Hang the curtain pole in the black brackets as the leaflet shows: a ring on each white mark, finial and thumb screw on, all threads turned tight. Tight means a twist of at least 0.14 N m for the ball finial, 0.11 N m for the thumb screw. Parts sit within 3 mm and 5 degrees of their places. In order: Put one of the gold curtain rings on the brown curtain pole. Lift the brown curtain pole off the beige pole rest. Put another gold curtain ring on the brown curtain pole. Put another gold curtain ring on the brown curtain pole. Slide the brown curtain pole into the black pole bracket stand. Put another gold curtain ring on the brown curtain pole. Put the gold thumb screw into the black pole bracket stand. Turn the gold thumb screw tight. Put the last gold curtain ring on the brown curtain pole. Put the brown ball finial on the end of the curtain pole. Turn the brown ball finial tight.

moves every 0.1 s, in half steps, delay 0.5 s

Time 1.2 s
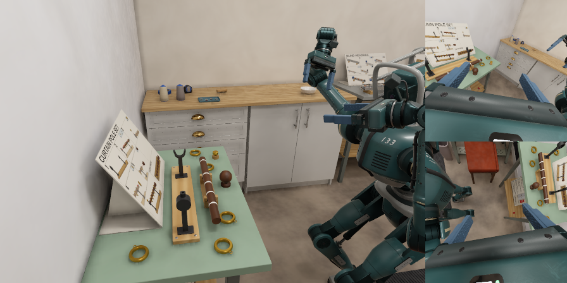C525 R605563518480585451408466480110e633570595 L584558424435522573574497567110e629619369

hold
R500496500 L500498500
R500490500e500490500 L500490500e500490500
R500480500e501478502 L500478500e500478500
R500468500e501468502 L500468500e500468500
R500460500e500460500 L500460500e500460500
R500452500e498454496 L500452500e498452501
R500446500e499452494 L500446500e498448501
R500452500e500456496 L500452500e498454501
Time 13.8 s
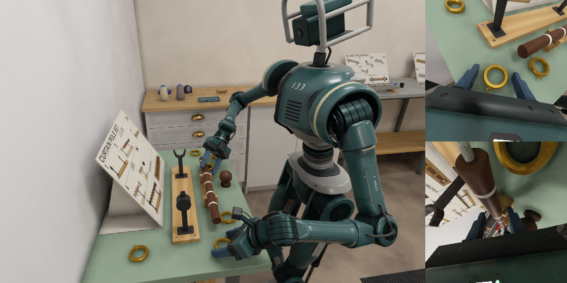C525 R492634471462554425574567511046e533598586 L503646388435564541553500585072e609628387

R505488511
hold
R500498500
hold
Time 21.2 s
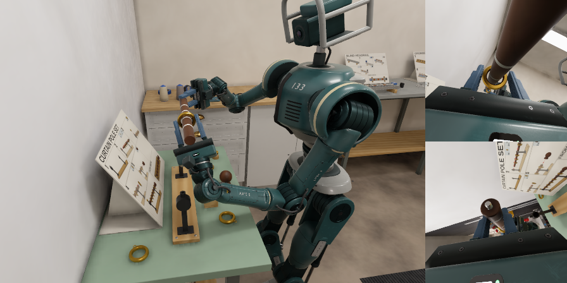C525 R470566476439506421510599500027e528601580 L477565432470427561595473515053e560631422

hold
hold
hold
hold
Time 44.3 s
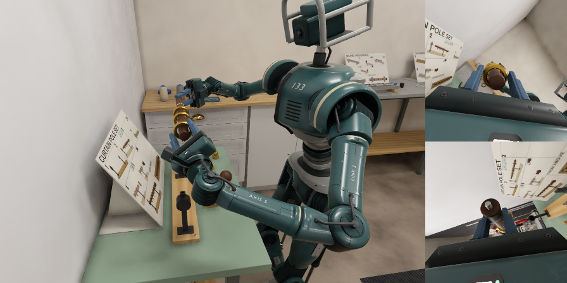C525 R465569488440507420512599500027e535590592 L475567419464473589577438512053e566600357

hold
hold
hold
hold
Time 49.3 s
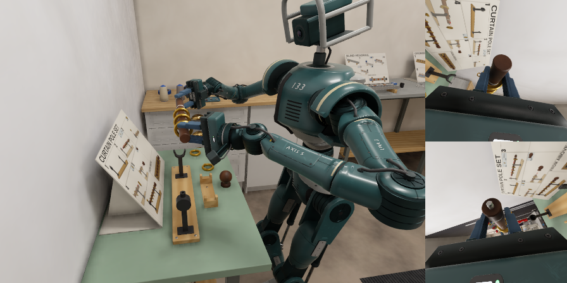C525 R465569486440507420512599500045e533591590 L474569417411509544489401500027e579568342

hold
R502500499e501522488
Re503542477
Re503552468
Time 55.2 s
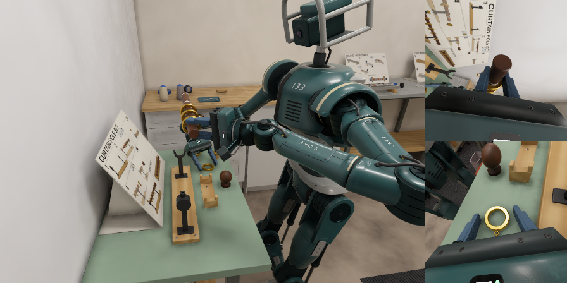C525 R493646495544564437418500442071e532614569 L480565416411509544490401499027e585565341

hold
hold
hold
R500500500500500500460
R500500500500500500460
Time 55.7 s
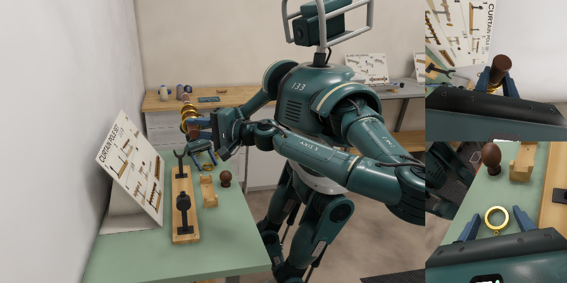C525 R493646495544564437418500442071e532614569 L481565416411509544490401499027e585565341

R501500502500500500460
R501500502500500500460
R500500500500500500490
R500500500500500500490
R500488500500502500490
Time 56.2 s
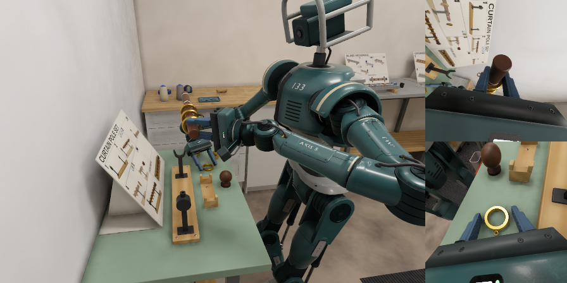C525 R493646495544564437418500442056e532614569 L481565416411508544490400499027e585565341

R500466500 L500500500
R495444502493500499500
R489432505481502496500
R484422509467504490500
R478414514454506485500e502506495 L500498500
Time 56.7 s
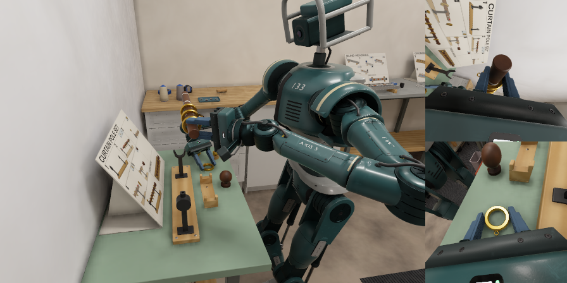C525 R493645495544564437418500442053e532614570 L481565416411508544490400499027e585565341

R470404520443506484500
R464394523435508483500
R461386526432508480500
R462384528430508481500
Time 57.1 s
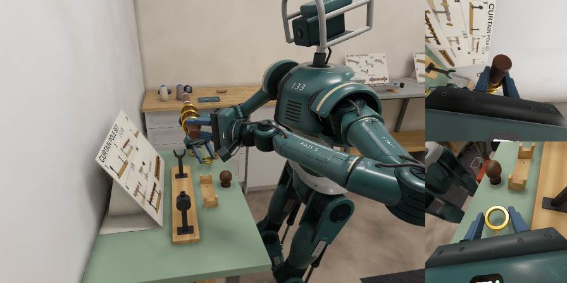C525 R492635495544560433417497444053e531612571 L481565416411508544490400499027e585565341

R461384530430508481500
R460384533430508481500
R460386533432508480500
R461390535435508481500
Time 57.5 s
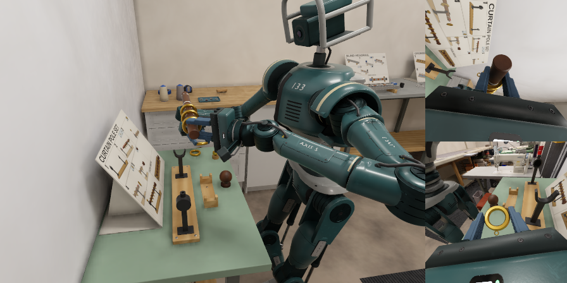C525 R484611500544517412413484453053e531614568 L481565416411508544490400499027e585565341

R463402530440508483500
R471418517450508485500
R481442497462506488500
R495468474478502495500
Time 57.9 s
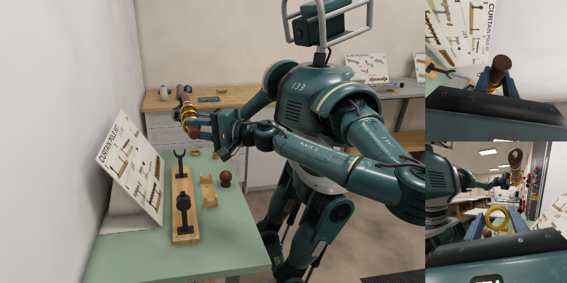C525 R477589507539471413408478467053e529616563 L481565416411508544490400499027e585565341

R500488470492500497500
R501496482
hold
hold
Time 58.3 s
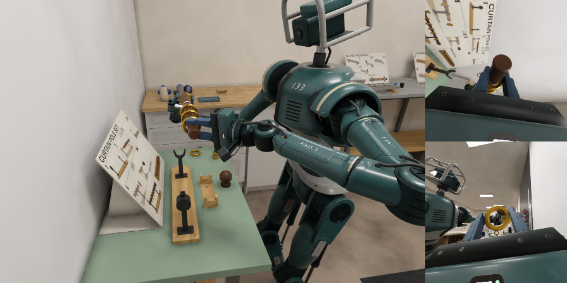C525 R469569513528432432404478482053e527619553 L481565416411508544490400499027e585565341

hold
hold
R507498497 L498498505
R512496492498500501500 L499498512503502501500
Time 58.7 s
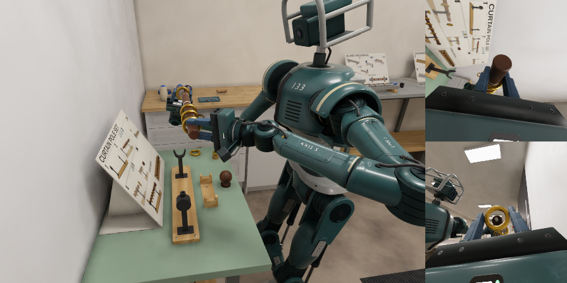C525 R468564508525425439403480485053e527621547 L481565416411508544490400499027e585565341

R512496488 L498496516
R509496485 L498498516
R507498482 L499498518
R505500476 L498498521
R504502470 L496498526
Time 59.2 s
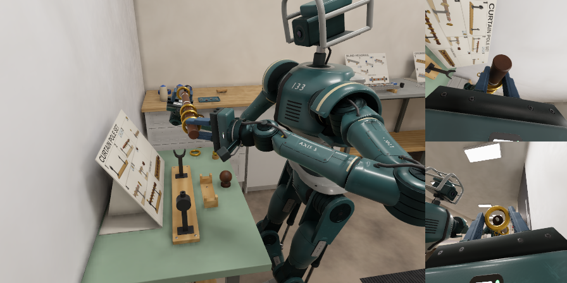C525 R469564508525425439403480485053e528621547 L480565416411508544490400499027e585566341

R505502463 L497498532
R508502450 L496496539
R509502441 L494496546
R508502448 L495498542
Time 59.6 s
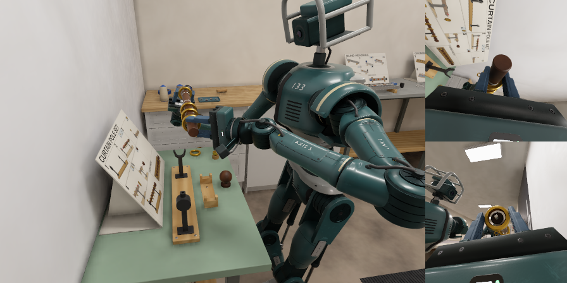C525 R471563504525425439403479485053e529622546 L480565420411508545490400499027e581567342

R505502458 L496498535
R505500472 L498498525
R504500481 L498498516
hold
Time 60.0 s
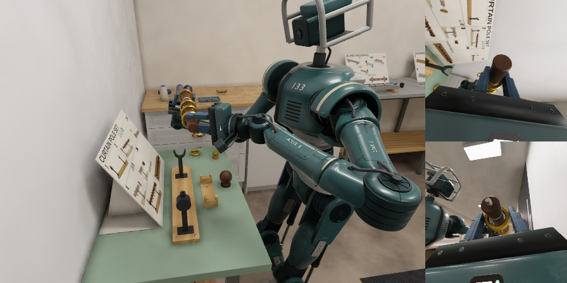C525 R473564493525425439403480485053e530624540 L479565429411508545490400499027e571571344

hold
L500498500
hold
hold
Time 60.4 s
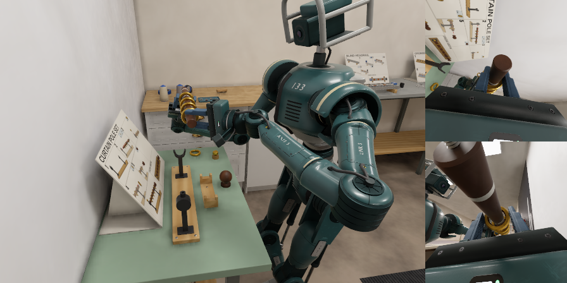C525 R474564487525425439403480485053e530625537 L478565435411508545490400499027e564574347

R500500500
hold
hold
R500500500500500500519
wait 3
R499506512
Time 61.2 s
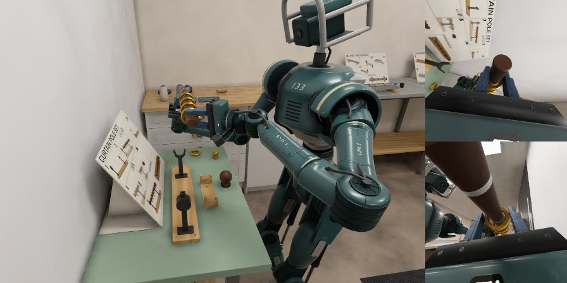C525 R474564486525425439403480485053e530625536 L478565435411508545490400499027e564574347

R494514531502500504500
R494532531509498509500
R497554508518496520500
R502574479525494532500
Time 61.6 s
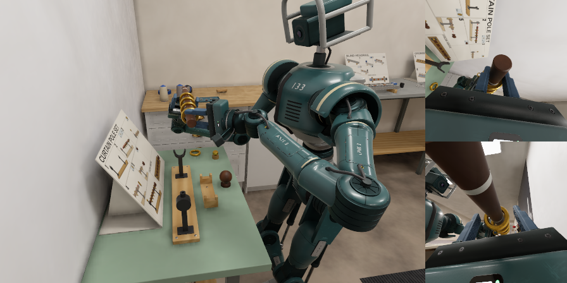C525 R474564486525425439403480485072e530625536 L478565435411508545490400499027e564574347

R505590458532494543500
R510604454541494547500
R513612466546496550500
R518614492552500547500e485472550
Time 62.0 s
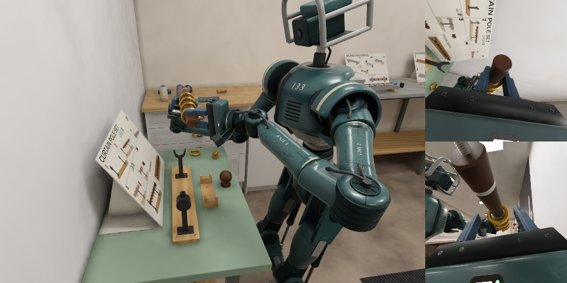C525 R473569491529429436404475483072e529624539 L478565435411508545490400499027e564574347

R526610524555506541500e510486581
R530600552557510534500
R535586570554514528500
R538568575556514528500
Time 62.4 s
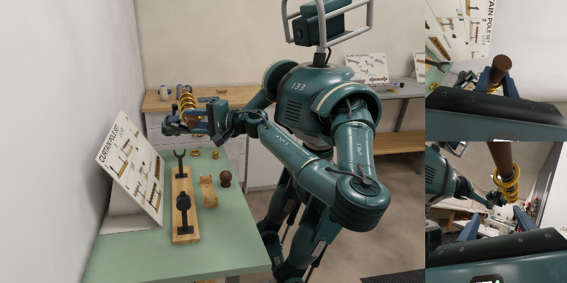C525 R475593482552466422420450468072e519615542 L478565435411508545490400499027e564574347

R538554571559512529500
R538544562562508531500 L499510494
R537534554564506531500 L494534481
R536524545564504531500 L488558468
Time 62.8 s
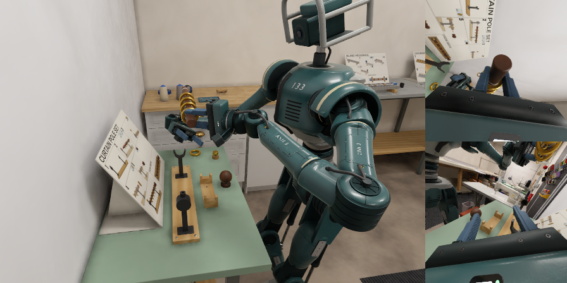C525 R481614491550514414431447451072e525613561 L478565435411508545490400499027e564574347

R534518542565500532500 L487574460
R533510540565498532500 L485582456502498499500
R530506539564498531500 L485586456
R527504536559500529500e477464508 L485586456
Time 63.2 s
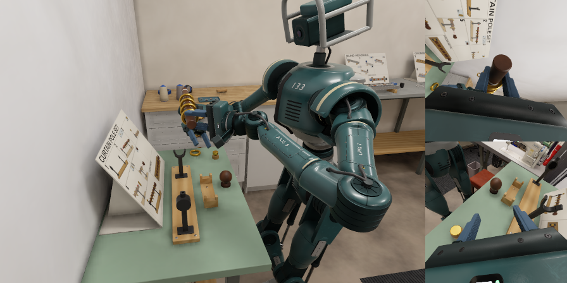C525 R488624503537556426437456436072e532609576 L477567434411508545490400499027e565574347

R524502529550500524500e472460506 L485584456
R520500524540498517500e472462501 L486574464
R512498517527498512500e478468499 L491560480
R507498510517500508500e485478500 L497538493
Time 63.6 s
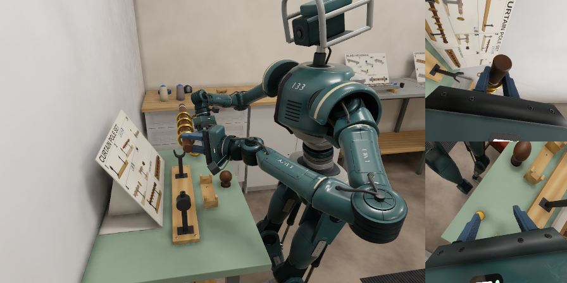C525 R496627513516593467446480418072e534598587 L474586424411508545490401499027e575582346

R504500505 L499516498
hold
hold
hold
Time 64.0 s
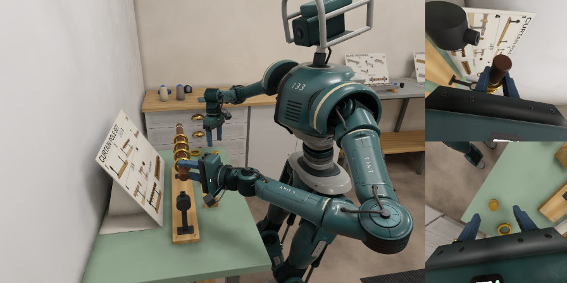C525 R500627518501600497448498414072e528590588 L472603417411509545490401499027e581591348

hold
hold
hold
L498518501
L496538500
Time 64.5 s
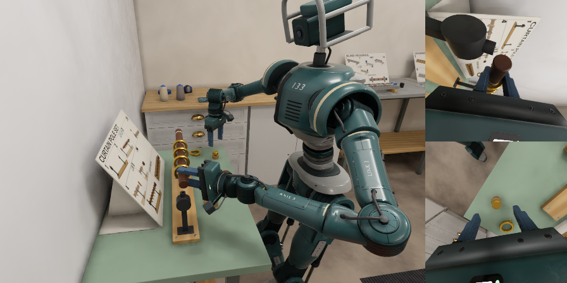C525 R501627519500600500448500414072e527589588 L472605416411509545490401499027e582593349

L496548500
L497544499
L501532493
L503518483
L503508477
L502504471
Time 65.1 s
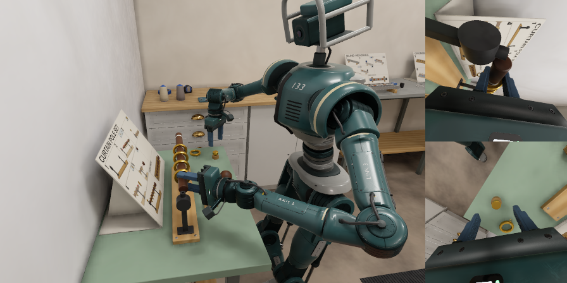C525 R501627519500600500448500414072e527589588 L471612416411509545490401499027e583599352

L503504462
L507498471
L503498488
hold
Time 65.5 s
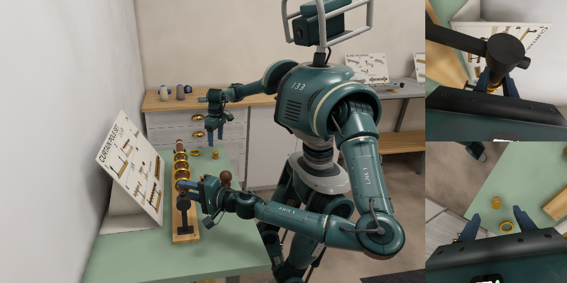C525 R501628520500600500448500414072e528589588 L471616415412509546490400500027e586603354

hold
hold
hold
R502498499500500500474 L502498490500498500519
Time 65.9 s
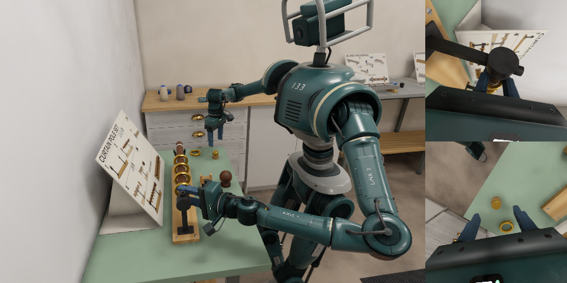C525 R501628519500600500448500414072e527589588 L472617410411509546490401499027e589603354

hold
hold
hold
hold
hold
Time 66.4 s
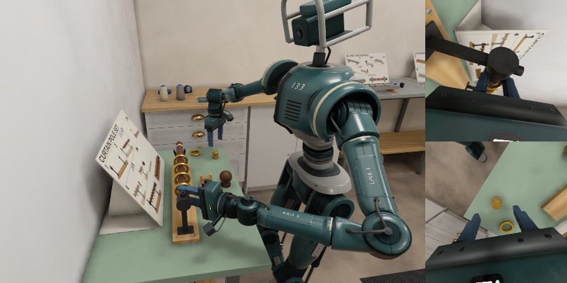C525 R501628519500600500448500414071e527589588 L472617410411509546490401499027e589603354

R499504498 L504500498
R499526498 L520496491
R498548501 L542492481
R498554501 L555482471496500502500
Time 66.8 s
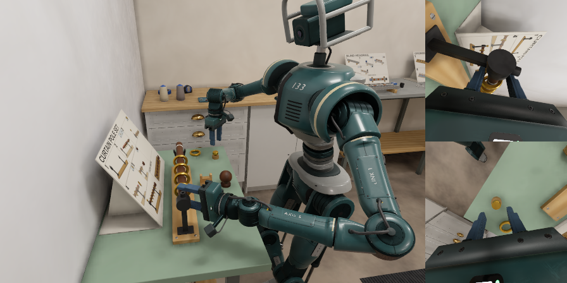C525 R501627519500600500448500414046e527589588 L472617409411509545490401499046e589603354

R500550500 L557470466489500500500
R500542500 L543462470474504501500
R498530501 L526460475459506501500
R500516500 L512468482457506502500
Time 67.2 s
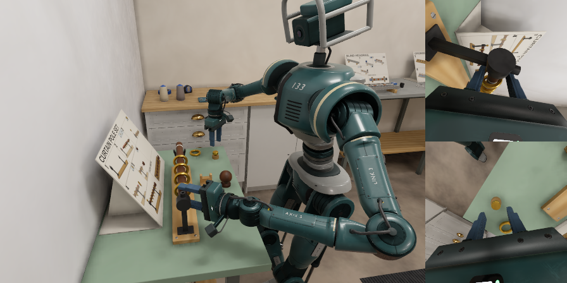C525 R501630519500600500448500414046e528589588 L474617408411509545490401499046e591602354

L506478489465506500500
L505480491471506500500
L505480491472504501500
L505482487472502501500
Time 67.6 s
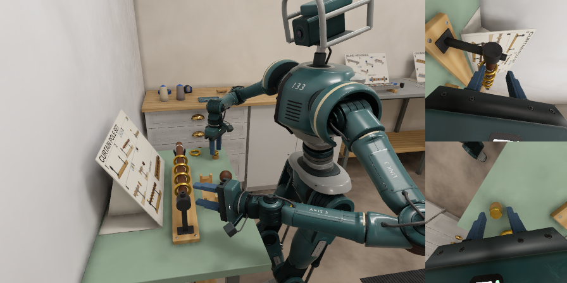C525 R501641519500600500448500415046e531593588 L486610401412515545490401513046e602584346

Re501502497 L505482487472504501500
L504482489474504501500
L504480489471504500500
L504478489470506500500
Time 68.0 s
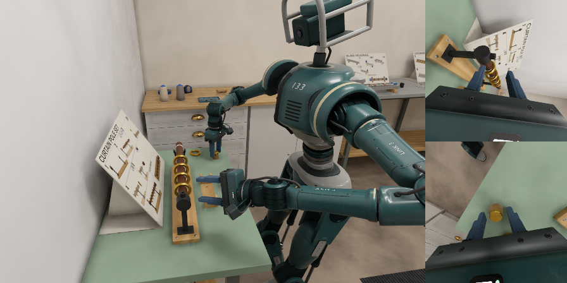C525 R501642519500600500448500414046e531593588 L487605399414526544491407536046e599569342

L507484490471506500500e494438505
L506474484461506502500
L510462478444508501500
L511454471432510500500
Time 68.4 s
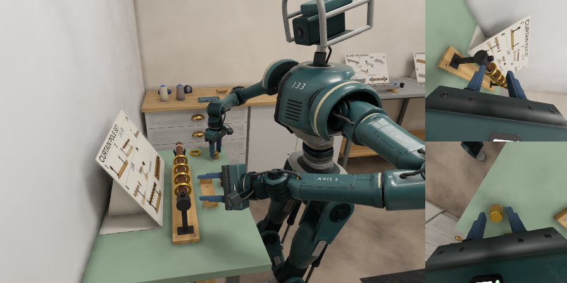C525 R501643519500600500448500414046e531594588 L489601396414533539492416554046e599560341

L513452470430510500500
L511456471437508502500
L508462474445508500500
L506470480459506501500
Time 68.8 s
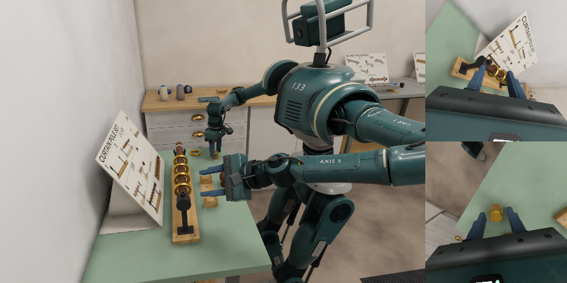C525 R501642519500600500448500414046e531594588 L490595393416544532495436577046e597538344

L503478488471504500500
L503488492485502500500
L500496496494502501500
hold
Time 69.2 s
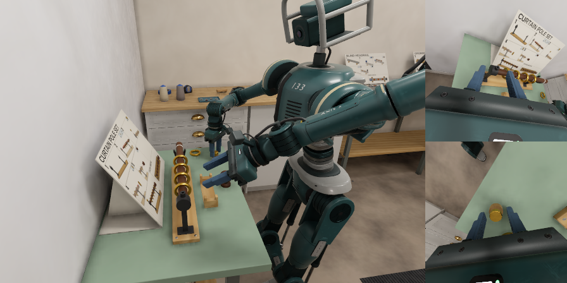C525 R501642519500600500448500414046e531594588 L493585387418556512501480598046e596510359

hold
hold
hold
hold
